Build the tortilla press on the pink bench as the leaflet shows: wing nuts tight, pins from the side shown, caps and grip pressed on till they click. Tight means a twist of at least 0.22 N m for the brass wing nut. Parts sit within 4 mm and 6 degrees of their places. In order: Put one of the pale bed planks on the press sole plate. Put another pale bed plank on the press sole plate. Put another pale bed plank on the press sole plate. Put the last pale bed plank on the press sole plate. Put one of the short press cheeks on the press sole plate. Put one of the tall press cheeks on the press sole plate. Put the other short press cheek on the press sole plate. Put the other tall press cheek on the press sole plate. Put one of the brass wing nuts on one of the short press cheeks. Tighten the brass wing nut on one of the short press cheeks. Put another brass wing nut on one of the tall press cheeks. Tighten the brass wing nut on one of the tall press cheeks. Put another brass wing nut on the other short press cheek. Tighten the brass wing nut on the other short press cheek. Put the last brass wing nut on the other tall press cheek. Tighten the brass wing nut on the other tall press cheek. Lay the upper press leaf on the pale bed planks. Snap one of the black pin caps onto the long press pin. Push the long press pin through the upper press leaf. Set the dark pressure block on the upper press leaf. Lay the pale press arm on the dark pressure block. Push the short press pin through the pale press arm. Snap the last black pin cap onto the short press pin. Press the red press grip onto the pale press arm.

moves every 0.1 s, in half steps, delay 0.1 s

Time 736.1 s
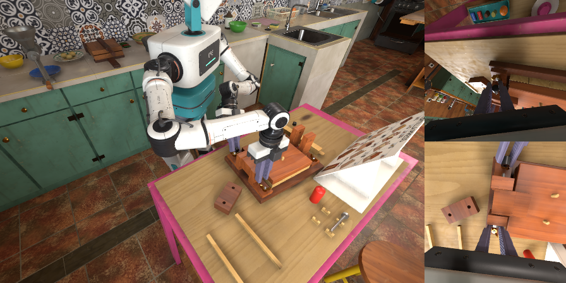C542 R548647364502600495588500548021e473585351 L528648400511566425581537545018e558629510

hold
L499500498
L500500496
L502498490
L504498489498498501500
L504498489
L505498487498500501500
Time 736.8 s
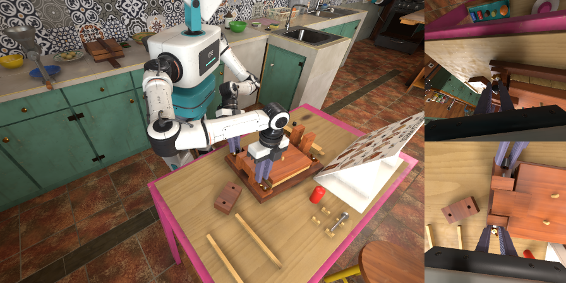C542 R548647364502600495588500548021e473585351 L528648399511566426581537545018e557629509

R500500500 L500500500
L500500500497500499500
hold
hold
hold
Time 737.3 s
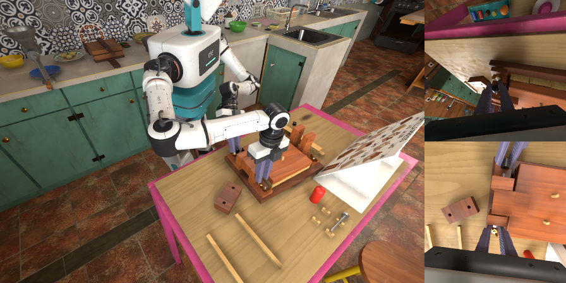C542 R548648364502600495588500548021e473585351 L528648399511566426581537546018e557629509

hold
L497498499
L496498502
L497500503
L497502503498500501500
L497502499
L502500495
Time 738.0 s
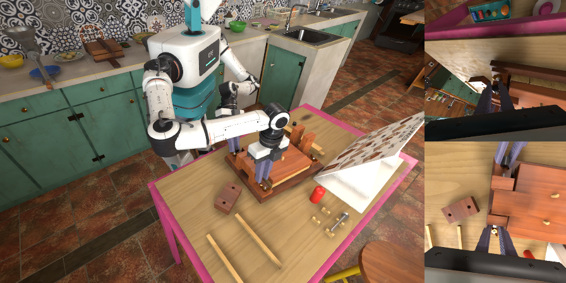C542 R548648364502600495588500548021e473585351 L527648399511565425581538545018e557630510

L505500491
L506500489
L509500485
L500500500500500500500
L500500500497500499500
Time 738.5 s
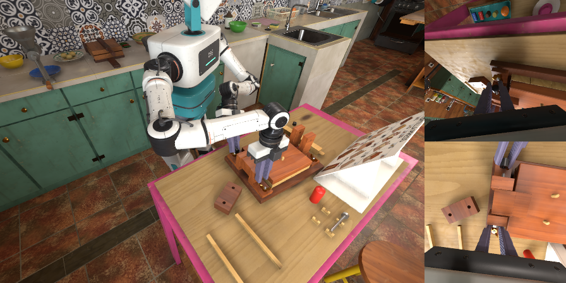C542 R548647364502600495588500548021e473585351 L528648399511567426581538546018e557629509

hold
hold
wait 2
L502500499499500498500
L501500502
L498500505
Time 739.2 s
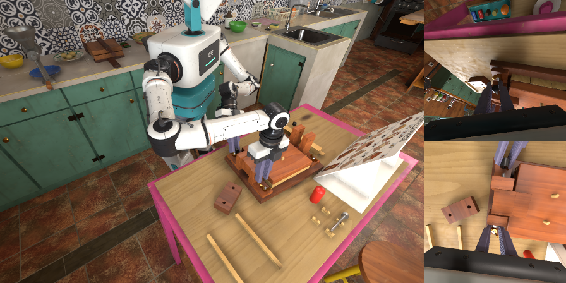C542 R548647364502600495588500548021e473585351 L528648399512565425581537545018e557630509

L500498504
L503498503
L505500498
L506500493
L505498491
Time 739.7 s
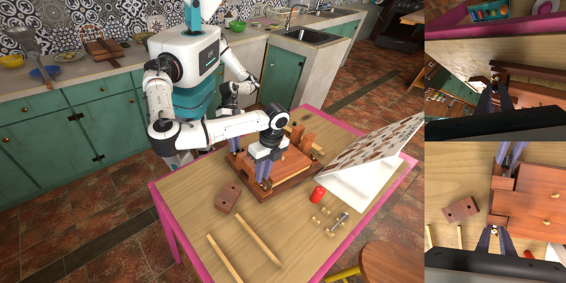C542 R548648364502600495588500548021e473585351 L528648399512565425581537545018e557630510

L503498492
L506498489
L507498486
L500500500499500498500
L500500500497500499500
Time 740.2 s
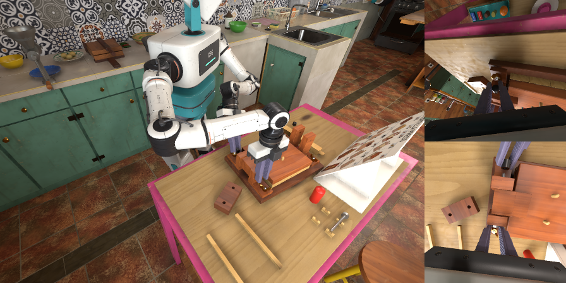C542 R548647364502600495588500548021e473585351 L529648399511567426581537546018e557629509

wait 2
L501500497
hold
L500500500497500499500
L498498501
L497500503
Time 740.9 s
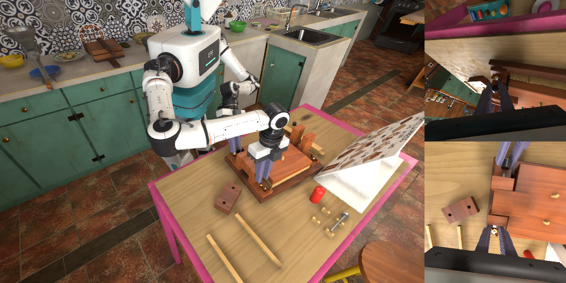C542 R548647364502600495588500548021e473585351 L529648399512565425581537545018e557630510

L495498502
L495498498
L498500495
L503500492
L504500489
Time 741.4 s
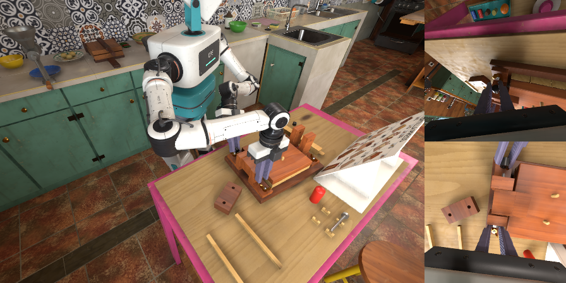C542 R548648364502600495588500548021e473585351 L528648398512565425581537545018e557630509

L507498486
L500500500500500500500
L500500500497500499500
hold
hold
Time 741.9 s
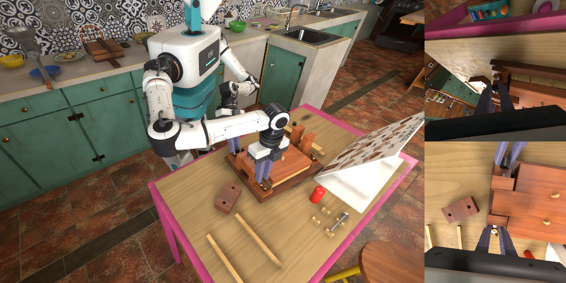C542 R548648364502600495588500548021e473585351 L528648398512566426581537545018e556630509

hold
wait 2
L500500500498500501500
L497500503
L498500505
L502500504
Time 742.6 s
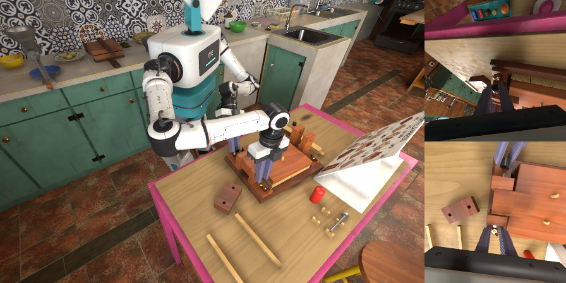C542 R548648364502600495588500548021e473585351 L527648399511565425581538545018e556630510

L504500498
L506498493
L504498489
L504500489
L507500486
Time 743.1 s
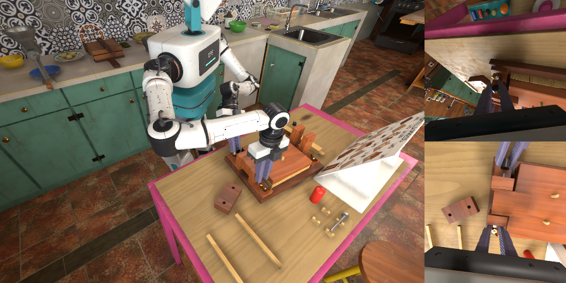C542 R548647364502600495588500548021e473585351 L528648398511566425581537545018e557630509

L500500500500500500500
L500500500497500499500
hold
hold
hold
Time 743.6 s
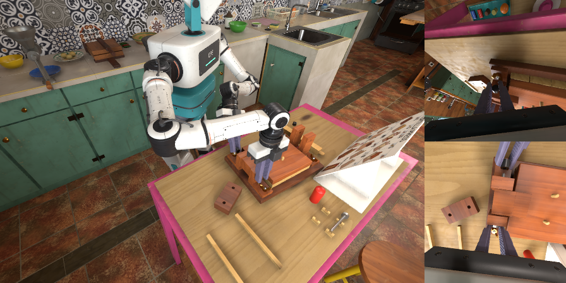C542 R548647364502600495588500548021e473585351 L528648398511565425581537545018e556630509

hold
L500500500
L498500501498500501500
hold
L499500503
hold
L498500501
hold
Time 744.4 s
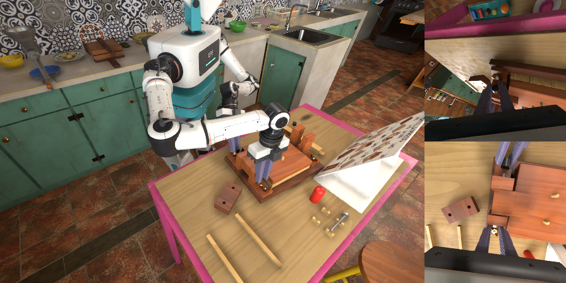C542 R548648364502600495588500548021e473585351 L528648399511565425581538545018e556630510

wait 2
L501500497
L502502495502500499500
L503502492
L504502489
L507502486
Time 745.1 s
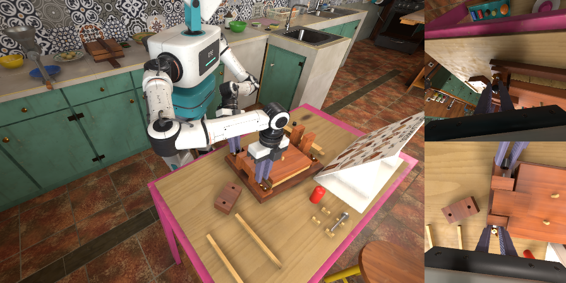C542 R548647364502600495588500548021e473585351 L528648398511566426581537545018e556630509

L499502498
hold
L500502500500500500500
hold
hold
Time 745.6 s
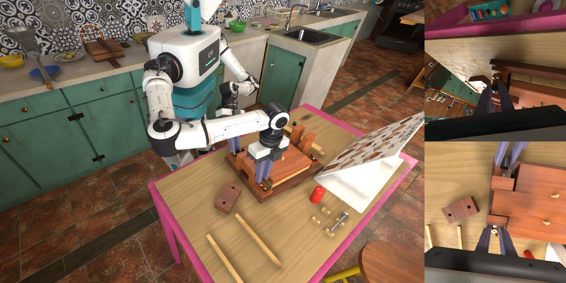C542 R548647364502600495588500548021e473585351 L528648398511566425581537545018e556630509

hold
L500502500
L499502503
L498504505
L499506503498498501500
L502506499
L504504494
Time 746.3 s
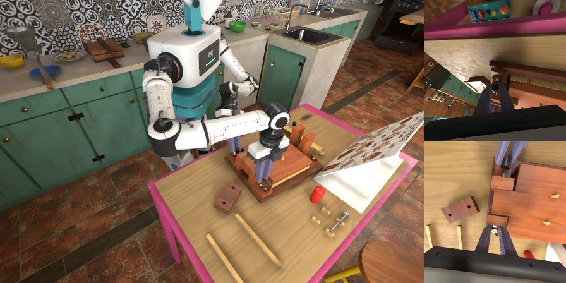C542 R548647364502600495588500548021e473585351 L528649399512565425581538546018e556631510

L505504491
L508504488
L500502500
hold
L499502498
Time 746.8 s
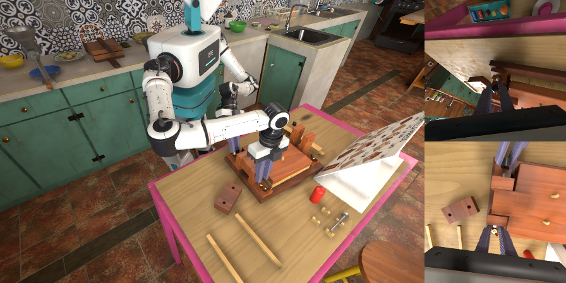C542 R548648364502600495588500548021e473585351 L528649399512565425580538546018e556631510

hold
R501500497
hold
L501502497
L500502500
L497502503
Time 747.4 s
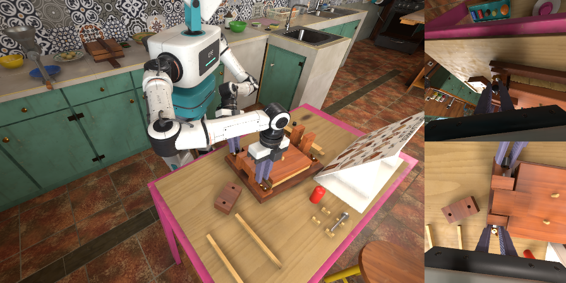C542 R548647364502600495588500548021e473585351 L528649399512565425580538546018e556631510

L495502502500502500500
L495502498
L499500494
L502500490
L505500487500502500500
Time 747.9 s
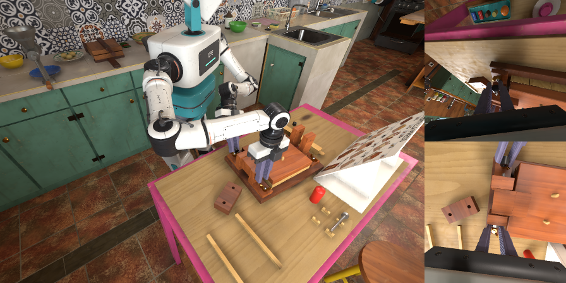C542 R548647364502600495588500548021e473585351 L527649399511566425581538545018e556631510

L500500500500500500500
L500502500
hold
hold
hold
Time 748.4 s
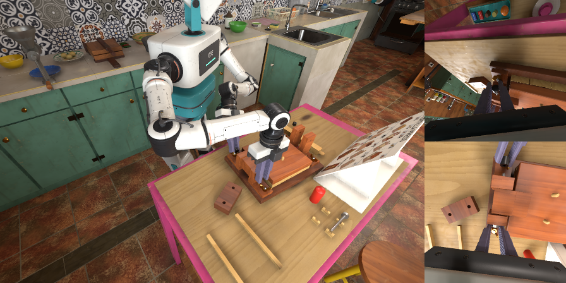C542 R548647363502600495588500548021e473585351 L527649399511566425581538545018e556631510

hold
L499502498
L497502499
L495502502
L500498504
L504494505499500498500
L506494499
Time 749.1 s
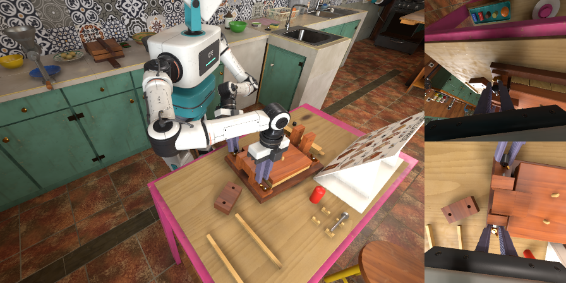C542 R548648363502600495588500548021e473585351 L527649400511566425581538545018e555631510

L506498493
L507500490
L505500491
L505498491
L506498489
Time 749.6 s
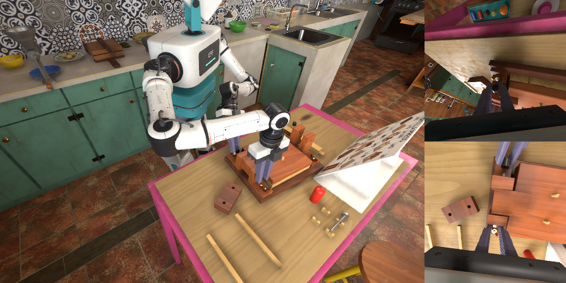C542 R548647364502600495588500548021e473585351 L528648399511566426581537546018e556631509

L500500500500500500500
L499500498497500499500
hold
hold
hold
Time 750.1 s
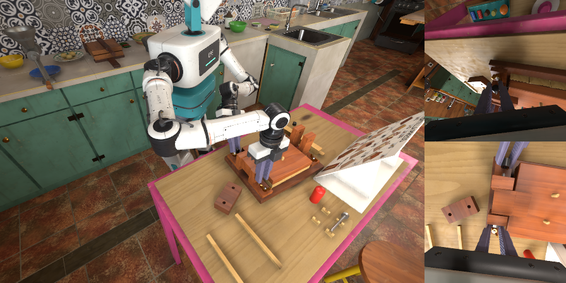C542 R548647363502600495588500548021e473585351 L528648399512566426581537545018e556631510

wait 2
L498500501498502501500
L497500503
L495500504
L493498499
L495498494
L501500493
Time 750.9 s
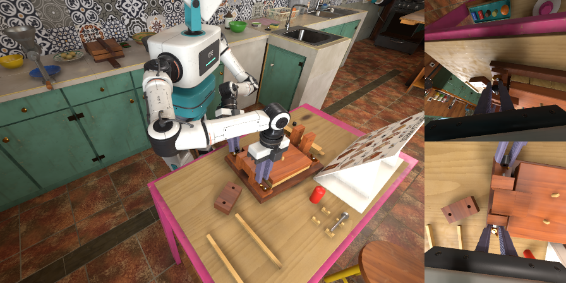C542 R548648363502600495588500548021e473585351 L527648399511565425581538544018e555631510

L505498491
L508498488
L511498484
L502500499497500499500
hold
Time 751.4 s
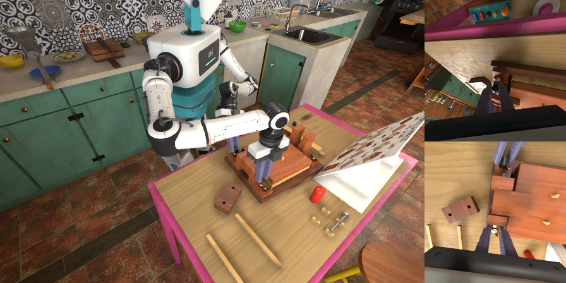C542 R548647364502600495588500548021e473585351 L527648398510566426581537545018e555630508

hold
hold
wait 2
L500500500
L497500503
L499500507
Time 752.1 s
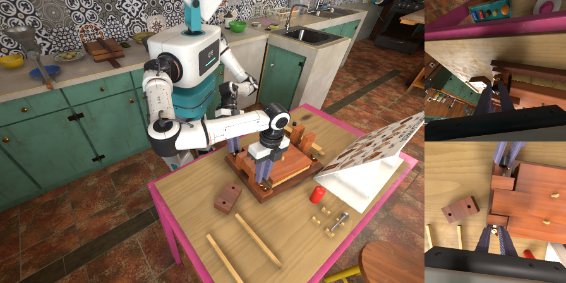C542 R548648363502600495588500548021e473585351 L527648399511565425581538545018e555631509

L503496507500498500500
L507496501
L506498495
L506500493
L503500492
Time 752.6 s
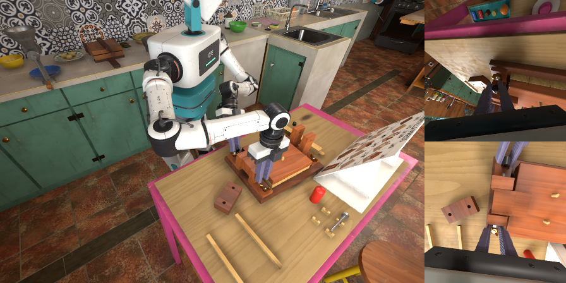C542 R548648363502600495588500548021e473585351 L528648399511566425581538545018e555631510

L503498492
L505498491
L506498489
L509500485
L502500499
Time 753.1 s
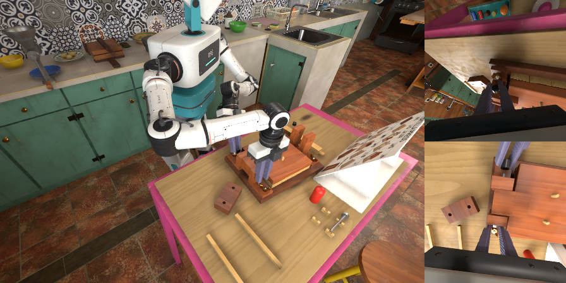C542 R548647364502600495588500548021e473585351 L528648398511567426581537546018e555630509

hold
hold
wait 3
L500500500
L497500503
L495500504
